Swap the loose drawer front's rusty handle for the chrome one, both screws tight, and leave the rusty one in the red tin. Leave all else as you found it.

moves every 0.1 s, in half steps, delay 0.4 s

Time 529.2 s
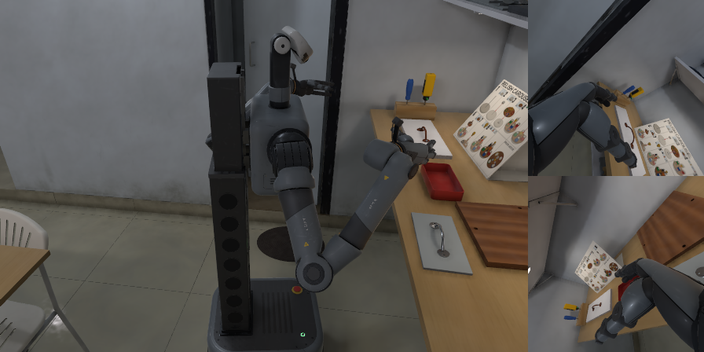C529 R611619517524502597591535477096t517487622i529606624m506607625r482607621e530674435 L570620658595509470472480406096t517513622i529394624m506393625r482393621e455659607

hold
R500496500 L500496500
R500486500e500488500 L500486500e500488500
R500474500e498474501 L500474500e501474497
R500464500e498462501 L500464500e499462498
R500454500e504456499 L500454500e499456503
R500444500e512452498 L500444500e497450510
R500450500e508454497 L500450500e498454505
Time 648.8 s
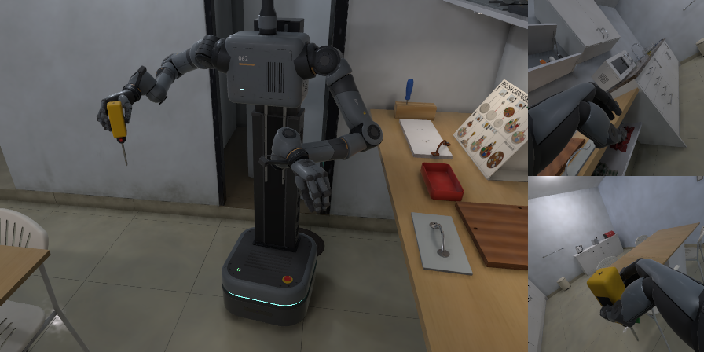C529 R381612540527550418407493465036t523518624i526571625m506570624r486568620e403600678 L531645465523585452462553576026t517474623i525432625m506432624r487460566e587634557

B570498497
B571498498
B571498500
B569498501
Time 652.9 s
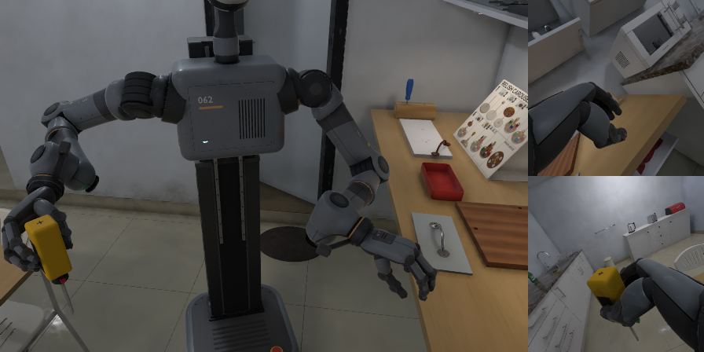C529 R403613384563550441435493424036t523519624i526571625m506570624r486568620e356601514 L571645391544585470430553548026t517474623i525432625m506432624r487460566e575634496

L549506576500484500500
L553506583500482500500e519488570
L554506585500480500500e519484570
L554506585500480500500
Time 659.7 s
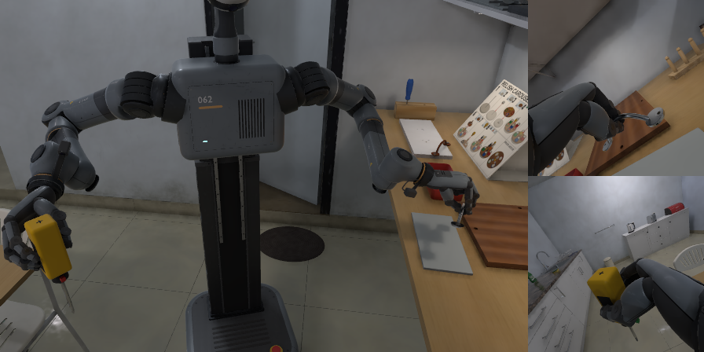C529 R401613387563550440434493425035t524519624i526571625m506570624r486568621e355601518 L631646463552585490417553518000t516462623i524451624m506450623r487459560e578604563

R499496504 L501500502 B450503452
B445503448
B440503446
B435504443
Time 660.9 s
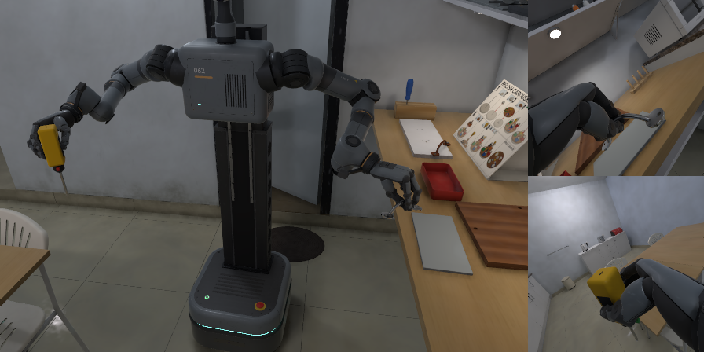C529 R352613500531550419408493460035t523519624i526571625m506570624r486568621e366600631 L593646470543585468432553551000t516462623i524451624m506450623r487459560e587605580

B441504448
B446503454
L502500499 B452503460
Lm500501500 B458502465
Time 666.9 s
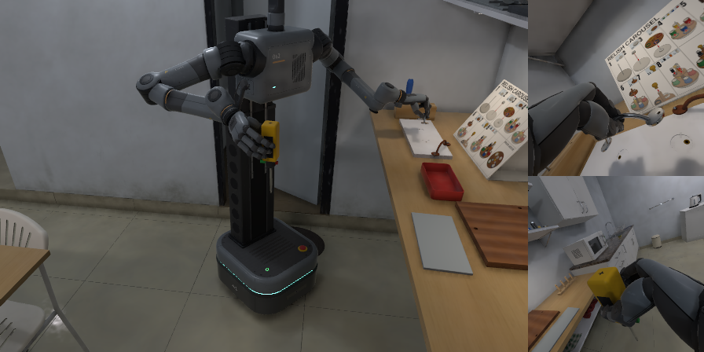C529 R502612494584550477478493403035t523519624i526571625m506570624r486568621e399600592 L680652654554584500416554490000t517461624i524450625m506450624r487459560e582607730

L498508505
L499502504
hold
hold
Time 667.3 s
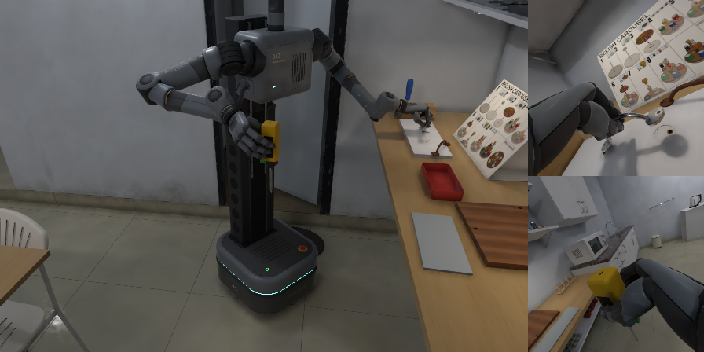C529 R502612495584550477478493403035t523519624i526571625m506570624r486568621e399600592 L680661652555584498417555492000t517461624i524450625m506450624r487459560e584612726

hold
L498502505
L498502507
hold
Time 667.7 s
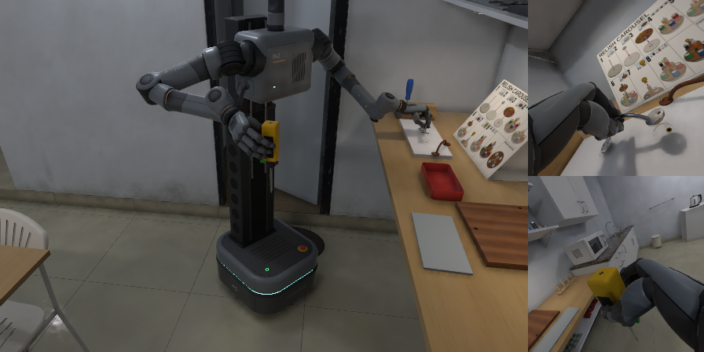C529 R502612494584550477478493403035t523519624i526571625m506570624r486568621e399600592 L681661652555584498416554492000t517461624i524450625m506450624r487459560e584612727

hold
hold
L499504503504498499500
L499506503508496499500
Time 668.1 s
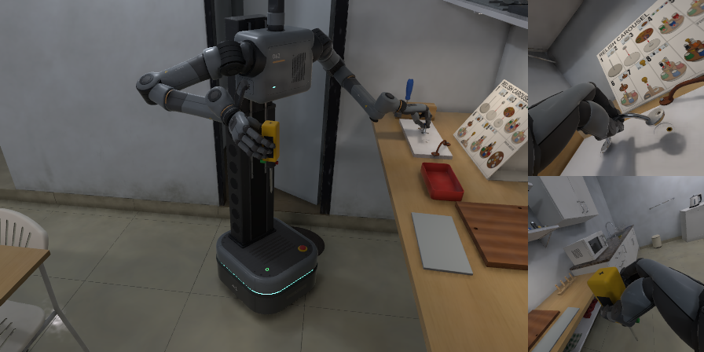C529 R502612494584550477478493403035t523519624i526571625m506570624r486568621e399600592 L681662653555584498416554492000t517461624i524450625m506450624r487459560e584612727

L501508502514492497500
L503512501518490496500
L502514499520490497500
L500512500518490498500
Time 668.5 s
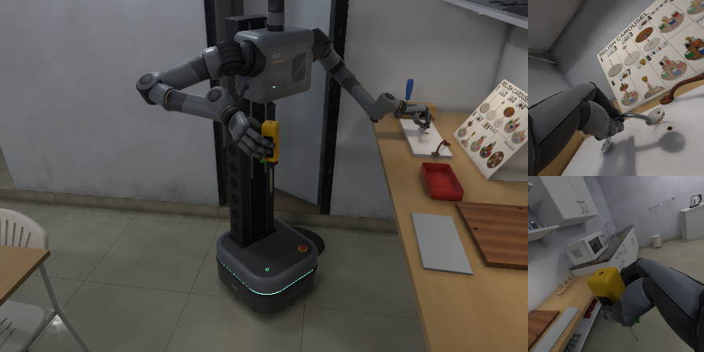C529 R502612494584550477478493403035t523519624i526571625m506570624r486568621e399600592 L681662653555583501417555492000t517461624i524450625m506450624r487459560e584612726

L501510502514492497500
L501508502510494498500
L499504503506496500500
hold
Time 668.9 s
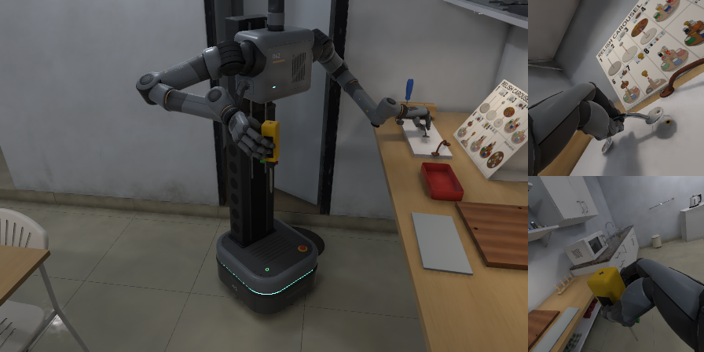C529 R502612494584550477478493403035t523519624i526571625m506570624r486568621e399600592 L681664653557581515419558494000t517461624i524450625m506450624r487459560e587616722

hold
hold
L499504504501502497500
L501508504504502499500
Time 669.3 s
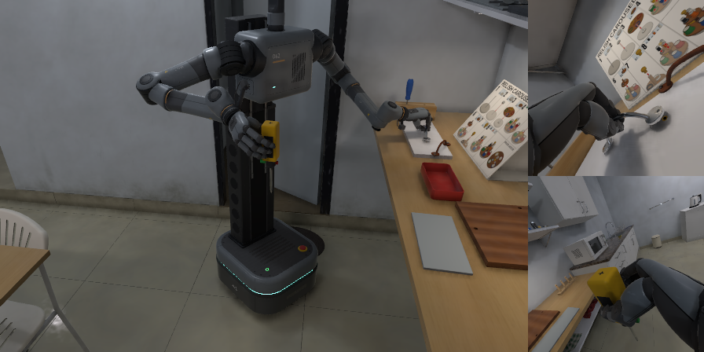C529 R502612494584550477478493403035t523519624i526571625m506570624r486568621e399600592 L681665653557579523420559495000t517461624i524450625m506450624r487459560e589618719

L501510504
L499510503e515506484
L499510503
L503506501
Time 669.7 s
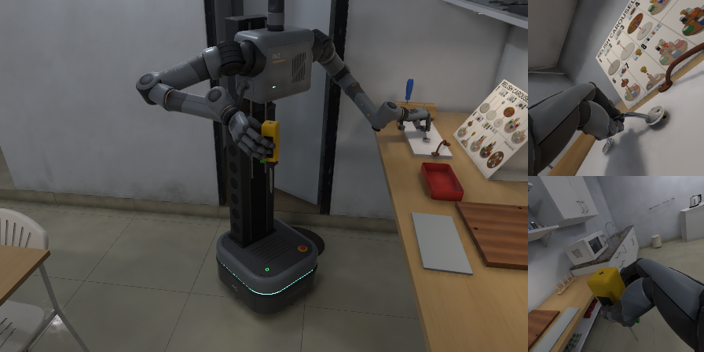C529 R502612494584550477478493403035t523519624i526571625m506570624r486568621e399600592 L682666653557578524420560496000t517461624i524450625m506450624r487459560e589618719

L503504503
L502502506t501494499
hold
L496500506t501494498i500505498
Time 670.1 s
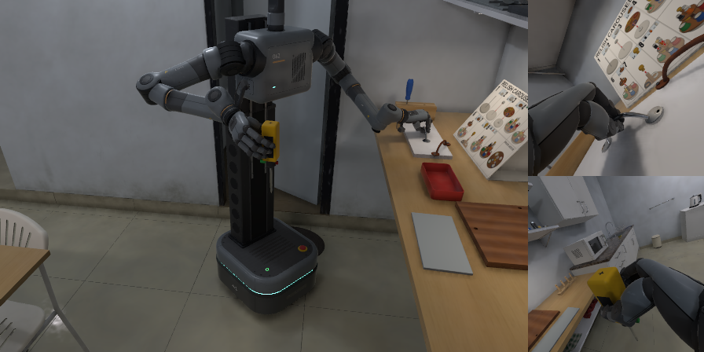C529 R502612494584550477478493403035t523519624i526571625m506570624r486568621e399600592 L682667653557578524420560497000t517461624i524450625m506450624r487459560e590618718

L493502505m500501500
L492502503
L492502503
Li500501499
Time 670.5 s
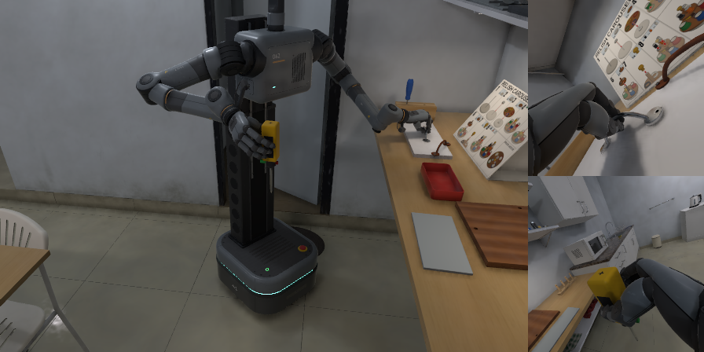C529 R502612494584550477478493403035t523519624i526571625m506570624r486568621e399600592 L682667653557578524420560497000t517461624i524450625m506450624r487459560e590618718

L498502505
L500502506i500502499
L504502505
L503502503i500503499
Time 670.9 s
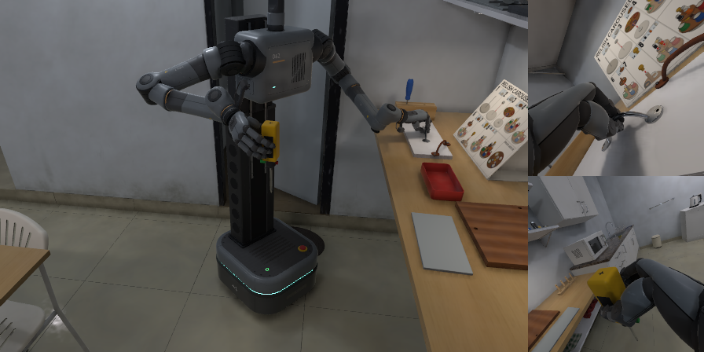C529 R502612494584550477478493403035t523519624i526571625m506570624r486568621e399600592 L681667653557578524420560497000t516460623i524450625m506450624r487459560e590618718

Lt501500500i500498500m500496500r500500502
Lt500508500i501490501m500489500r500501505
Lt500514500i501485500m500487500r500500506
Lt500514501i501486500m500486501r500501505
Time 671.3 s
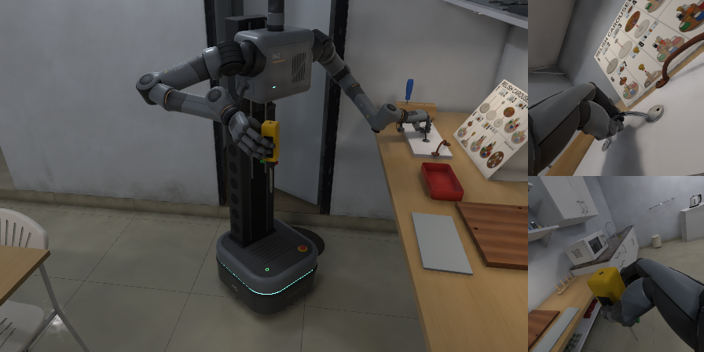C529 R502612494584550477478493403035t523519624i526571625m506570624r486568621e399600592 L682667653557578524420560497000t517460623i524449625m506450624r487459560e590618718

hold
L499502503t500507501
Lt500507501m500498500
Lt500508501
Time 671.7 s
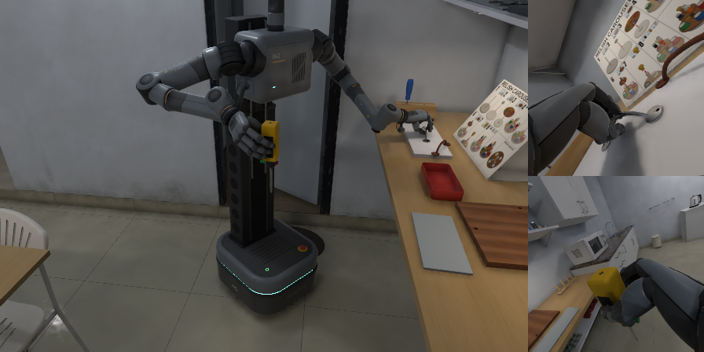C529 R502612494584550477478493403035t523519624i526571625m506570624r486568621e399600592 L682667653557578524420560497012t517467623i525438625m506439624r487459565e590618718

Lt500508501
Lt500508501
Lt500509501
L499506504500500500500
Lt500509501
hold
L497506503t500509501
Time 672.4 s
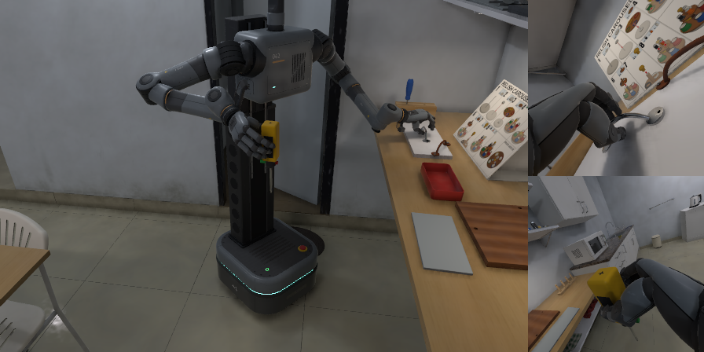C529 R502612494584550477478493403035t523519624i526571625m506570624r486568621e399600592 L682667653558578524420560497024t517473623i525432625m506432625r487460566e590618718

L490498502
L482484498
L484458497
L489438500t500498500e513486502
L492444503t500494500
L497462503
L499484504t500496500
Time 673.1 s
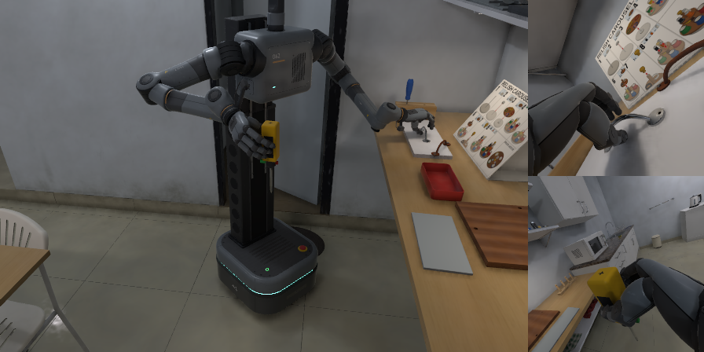C529 R502612494584550477478493403035t523519624i526571625m506570624r486568621e399600592 L680664652557578524420560497032t517481624i525432625m506432625r487460566e589617719

hold
hold
hold
Lt500501500i500498500
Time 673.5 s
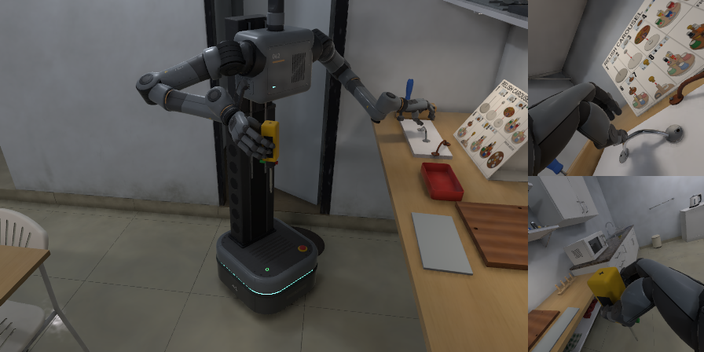C529 R502612494584550477478493403035t523519624i526571625m506570624r486568621e399600592 L679654652557578524420560497028t517477624i525432625m506432625r487460566e590614721

Lt500508501i501489502m500508494
Lt499522501i502476502m500519478
Lt500530500i503472500m500521464
Lt500529497i502474496m500513462
Lt501519496m500505473
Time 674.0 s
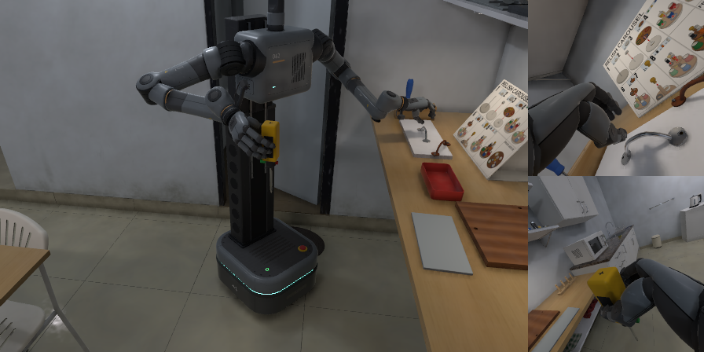C529 R502612494584550477478493403035t523519624i526571625m506570624r486568621e399600592 L679653652557578524420560497027t517476624i526431625m506432625r487460566e590614721

Lm500501488
Lm500502494
hold
Lm500501498
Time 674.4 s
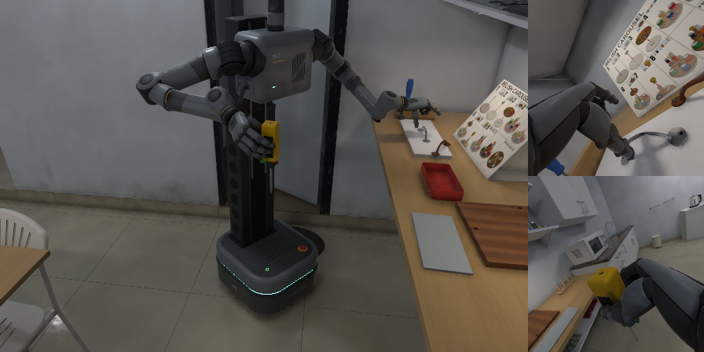C529 R502612494584550477478493403035t523519624i526571625m506570624r486568621e399600592 L679653652557578524420560497067t517509623i529397624m506455581r487460566e590614721

hold
hold
hold
hold
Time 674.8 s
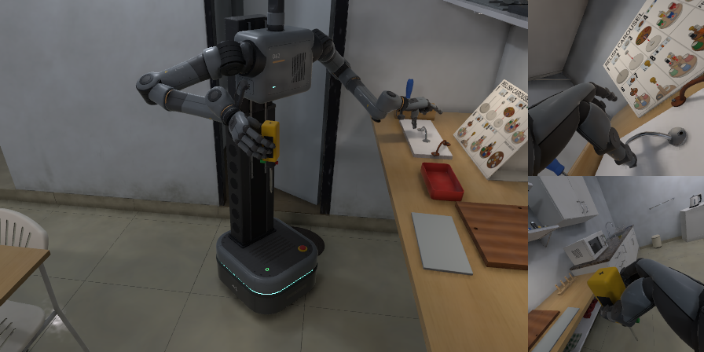C529 R502612494584550477478493403035t523519624i526571625m506570624r486568621e399600592 L679653652557578524420560497071t517513622i529394623m506456575r487460566e590614721

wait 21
L499502496499504503500t500491502i499507502
L498502488500508506500t500485502i499513502
L496502476500514511500t500483498i499516499
L493504464500522517500t500486493i499512496
L493504458500526519500t500488486i499511489
L494504453501526521500t500489487i499512486e536486483
L496502453501526521500t500489491i499511489
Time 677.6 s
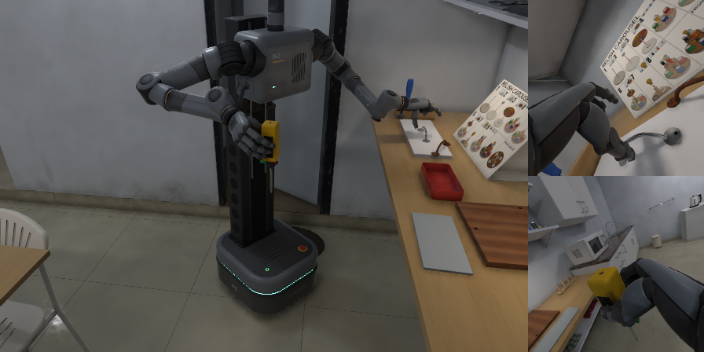C529 R502612494584550477478493403035t523519624i526571625m506570624r486568621e399600592 L678653648555581521417556502051t517499623i528407625m506456575r487460566e590613721

L496504453499526522500t500489496i499510494
L496504453499526522500t500490499i499509499
L494504453499526522500t500489500i499512500
L493504451499526522500t500492500i500505500
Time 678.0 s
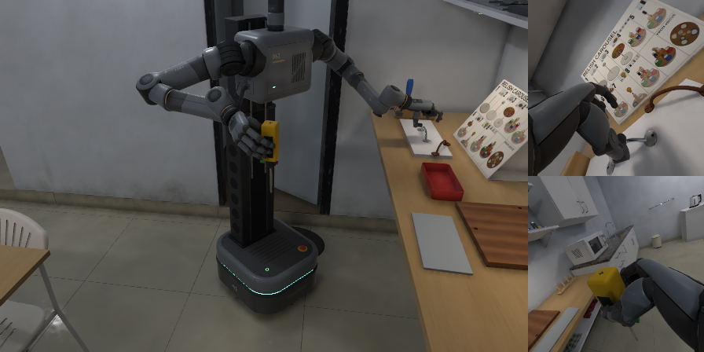C529 R502612494584550477478493403035t523519624i526571625m506570624r486568621e399600592 L677654638547587513412545517030t517486610i527422612m506456575r487460566e594611721

L495504451499528522500i499506500
L496504453501528521500t500504499i499504498m500500499
L494506453501526521500t500506500i500503500m500499500
L494504453499526522500t500501500
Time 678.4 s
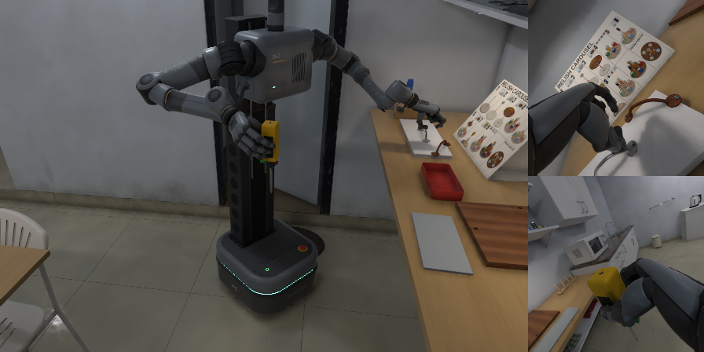C529 R502612494584550477478493403035t523519624i526571625m506570624r486568621e399600592 L676655627534594506411530534011t517473608i526434610m506456575r487460566e599607719

L493504451500526523500t500497500m500500501
L496504453499526522500t500496500
L496506455499524520500t501496499i500504498m500500499
L495522463500520517500t500498500i500500499m500500499
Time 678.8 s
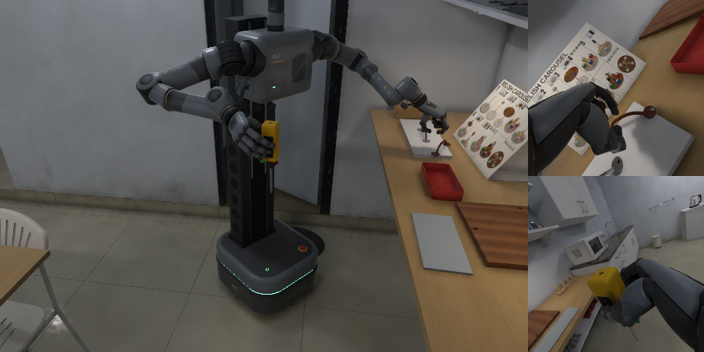C529 R502612494584550477478493403035t523519624i526571625m506570624r486568621e399600592 L674656615519598502416516552011t517475608i525438609m506456575r487460566e606603714

L496536476500514511500i500499500e522520454
L497540491499506504500
L499532503m500500501
L498518505498500501500
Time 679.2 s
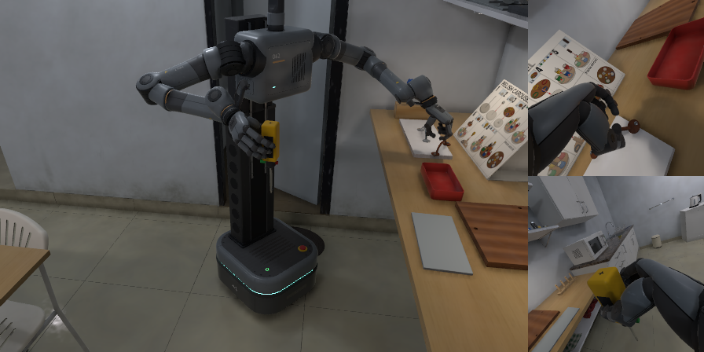C529 R502612494584550477478493403035t523519624i526571625m506570624r486568621e399600592 L673657604504600500426503567006t518470607i525440608m506456575r487460566e613600707

hold
hold
hold
hold
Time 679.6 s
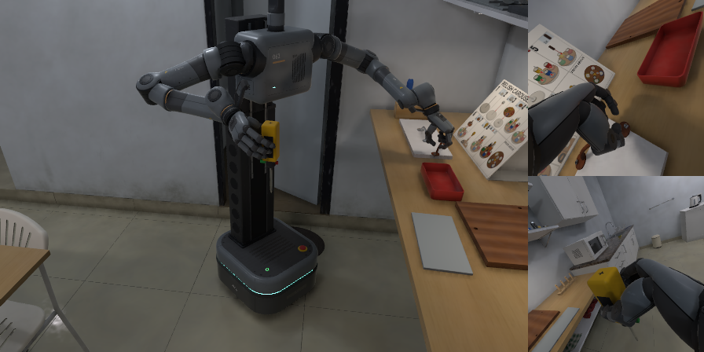C529 R502612494584550477478493403035t523519624i526571625m506570624r486568621e399600592 L673665601500600500429500571006t517469608i525438609m506456575r487460566e615602702

L499508504
L499518504
L501522504
L501522504
L499520504
L498516505
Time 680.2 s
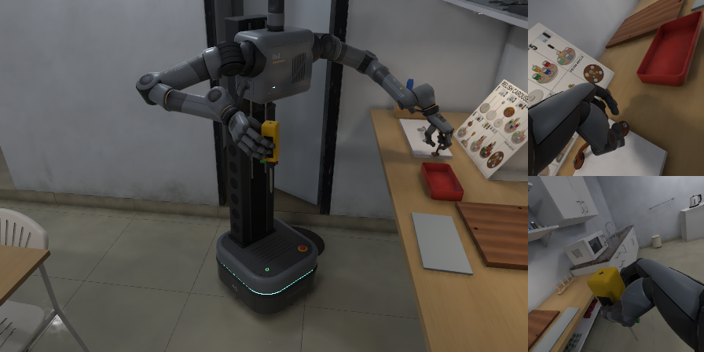C529 R502612494584550477478493403035t523519624i526571625m506570624r486568621e399600592 L672666601500600500429500571006t517469608i525438609m506456575r487460566e615604702

L499512504
L499512504
hold
hold
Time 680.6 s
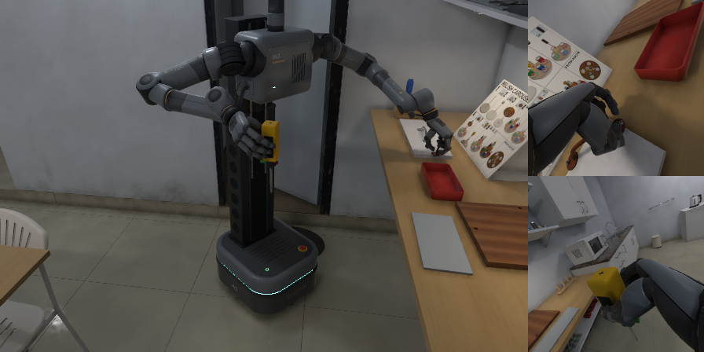C529 R502612494584550477478493403035t523519624i526571625m506570624r486568621e399600592 L673670601500600500429500571006t517469608i525438609m506456575r487460566e614606701

hold
Lt500495500i500505500
hold
Li500505500
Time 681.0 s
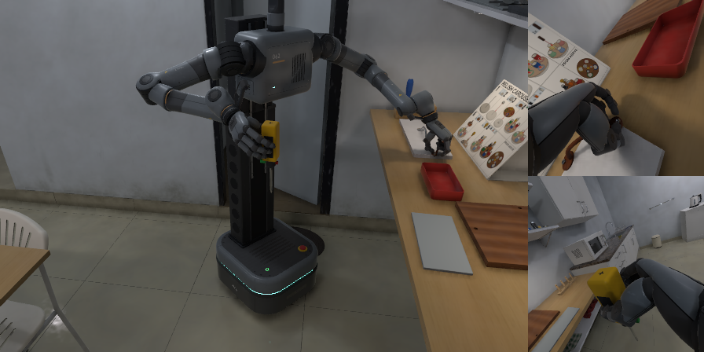C529 R502612494584550477478493403035t523519624i526571625m506570624r486568621e399600592 L673672601500600500429500571006t517469608i525438609m506456575r487460566e614607701

Lt500497500i500505500
Li500505500
Lt500497500i500505500
Lt500500499i500501499
Lt501499498i500502498m500500497r500499498
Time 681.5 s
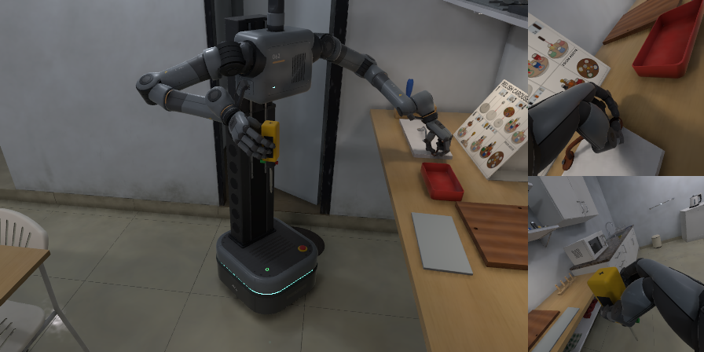C529 R502612494584550477478493403035t523519624i526571625m506570624r486568621e399600592 L673672601500600500429500571000t517465608i525443609m506456575r487460566e614607701

Lr500500497
Lt501496499i500503499m500500497
Lt500496499m500500497r500500497
hold
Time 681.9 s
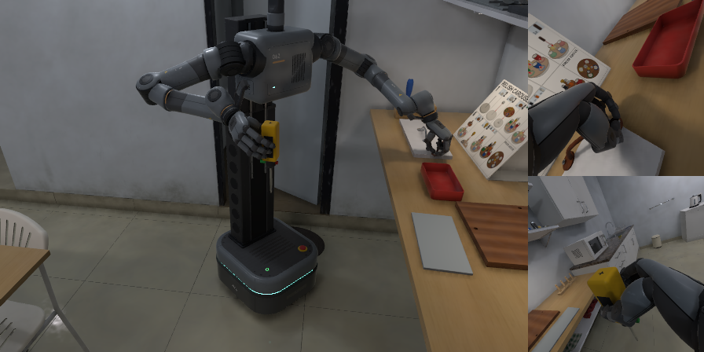C529 R502612494584550477478493403035t523519624i526571625m506570624r486568621e399600592 L673672601500600500429500571000t517464608i525446610m506456575r487460566e614607701

hold
L499496504
L499490504
L499486504
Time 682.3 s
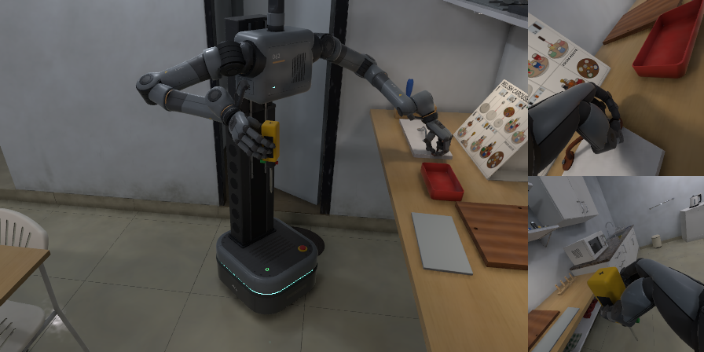C529 R502612494584550477478493403035t523519624i526571625m506570624r486568621e399600592 L673672601500600500429500571000t517465608i525446609m506456572r487460563e614607701

L497484503
L497476503t501497499m500500499r500499499
L500466506500498500500
L503448514500496500500
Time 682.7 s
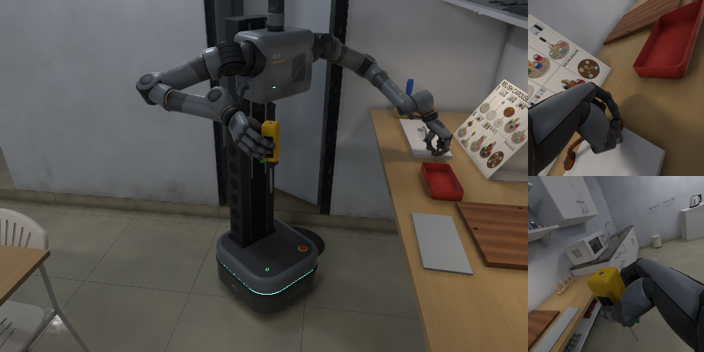C529 R502612494584550477478493403035t523519624i526571625m506570624r486568621e399600592 L673671601500600500429500571000t517464608i525446609m506456570r487460562e614606701

L506440528500492500500
L513458559500480500500
L519486589500470500500
L524500602500466500500
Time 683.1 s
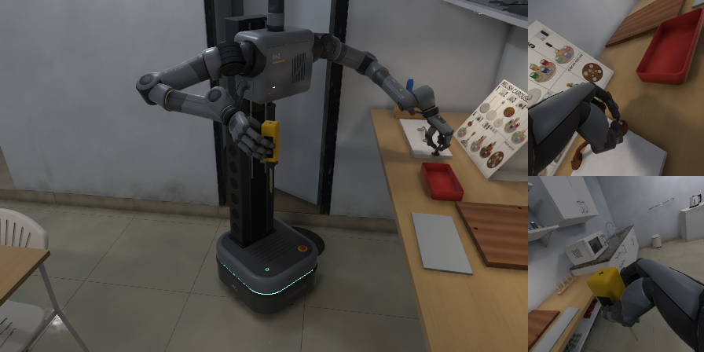C529 R502612494584550477478493403035t523519624i526571625m506570624r486568621e399600592 L673666601500600500429500570000t517464608i525446609m506456570r487459561e615604702

L524502602500464500500
L521506592500468500500
L515512577500474500500e490496512
L509518548500482500500e499508498
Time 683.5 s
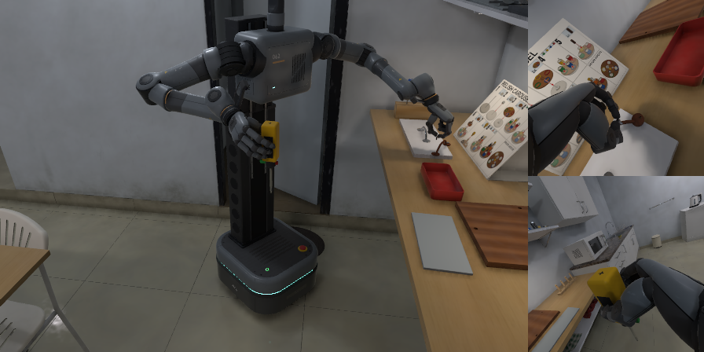C529 R502612494584550477478493403035t523519624i526571625m506570624r486568621e399600592 L676657612500600500420500560000t517465608i525446609m506456569r487459561e613595710

L504522522
L499518509
hold
hold
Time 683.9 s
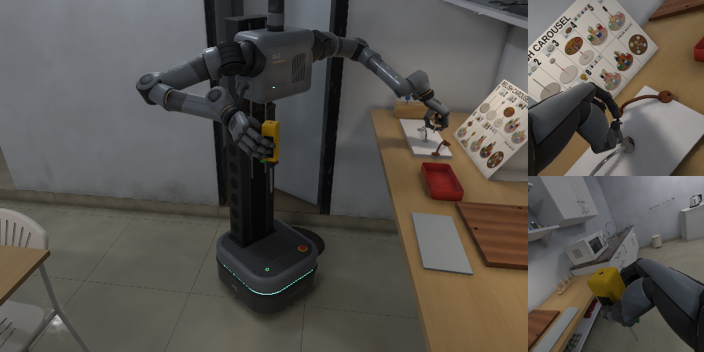C529 R502612495584550477478493403035t523519624i526571625m506570624r486568621e399600592 L680658631500600499408500540000t517465608i525446609m506456569r487459561e607591718

hold
hold
hold
hold
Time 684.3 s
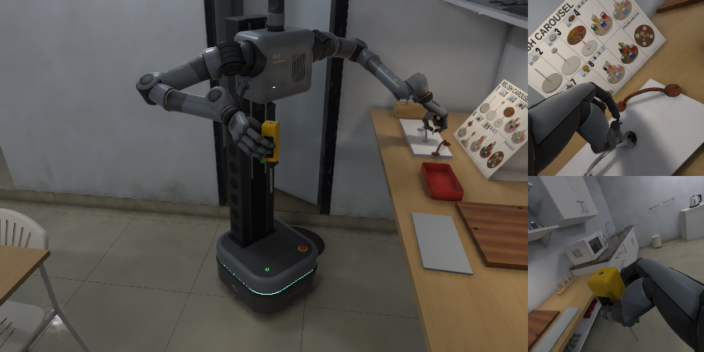C529 R502612494584550477478493403035t523519624i526571625m506570624r486568621e399600592 L681661633500600500407500537000t517465608i525446609m506456569r487459561e606593719

L498500507
hold
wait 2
L490508508
L481518513
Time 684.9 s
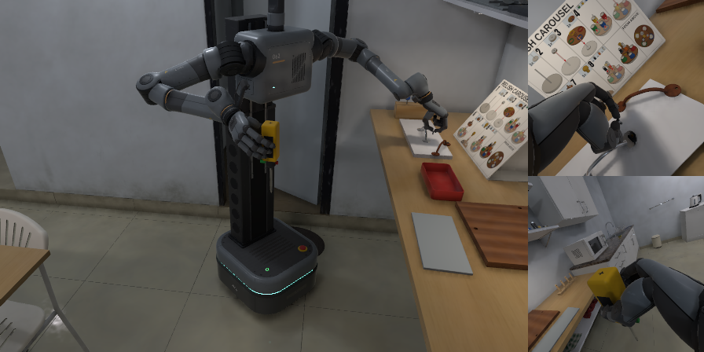C529 R502612494584550477478493403035t523519624i526571625m506570624r486568621e399600592 L681661633500600500407500537000t517465608i525446609m506456569r487459561e606593719

L479524514
L481526511
L488526509
L495524504
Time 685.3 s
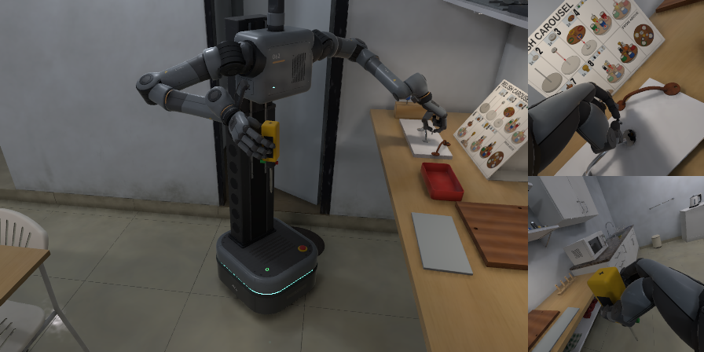C529 R502612494584550477478493403035t523519624i526571625m506570624r486568621e399600592 L680662634500600500407500537000t517465608i525446609m506456569r487459561e605593719

L497514503
hold
hold
L499504504
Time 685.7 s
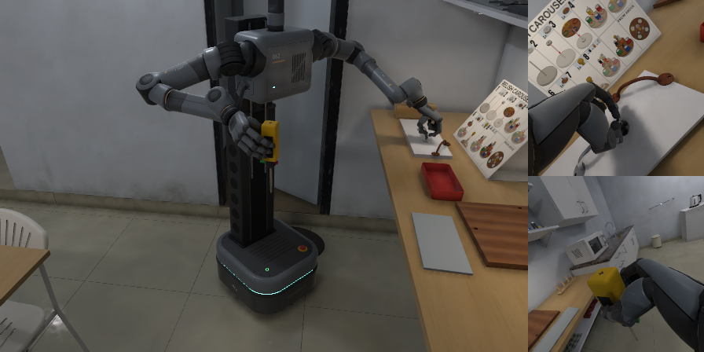C529 R502612495584550477478493403035t523519624i526571625m506570624r486568621e399600592 L677667635500600500407500537000t517465608i525446609m506456569r487459561e603596720

L499506504
L499508504
L499508504
L499508504
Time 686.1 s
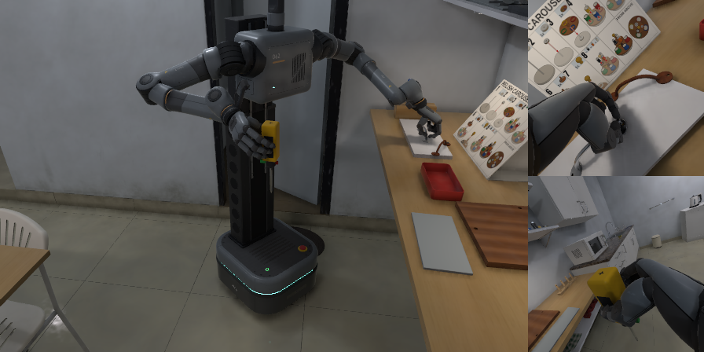C529 R502612494584550477478493403035t523519624i526571625m506570624r486568621e399600592 L677668635500600500407500537000t517465608i525446609m506456569r487459561e603597720

L498508505
L498508505
L498508505t502498499
Lt501499500i500501500
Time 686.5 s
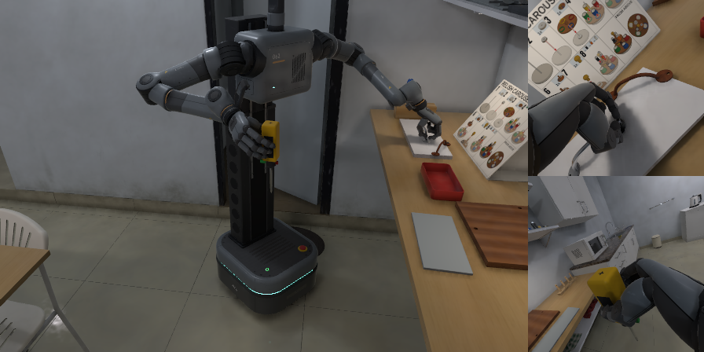C529 R502612494584550477478493403035t523519624i526571625m506570624r486568621e399600592 L677670635500600500407500537000t517465608i525446609m506456569r487459561e603598720

Lt500501500i500499500
Lt499501500i500498500
Lt499503500i500497500
Lt500506500i501492500m500500502r500501502
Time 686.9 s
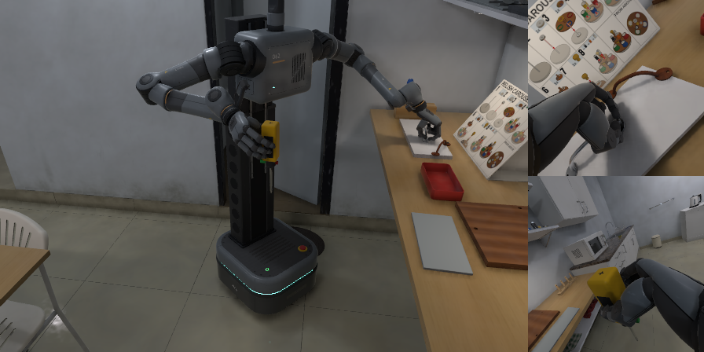C529 R502612494584550477478493403035t523519624i526571625m506570624r486568621e399600592 L677671635500600500407500537000t517465608i525446609m506456569r487459561e603599719

Lt500504500m500500504r500501504
Lm500500504r500501504
Lm500500503r500500503
Lm500500502r500500502
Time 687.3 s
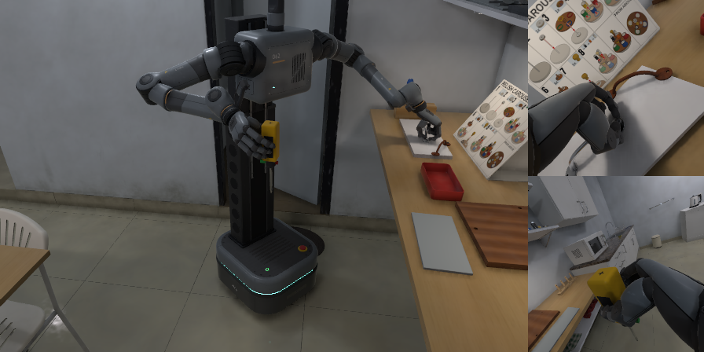C529 R502612494584550477478493403035t523519624i526571625m506570624r486568621e399600592 L677671635500600500407500537000t517467608i525444610m506456569r487459561e603599719

hold
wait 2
Rm500491497r500495499 L498488505
L499470504
L501444504
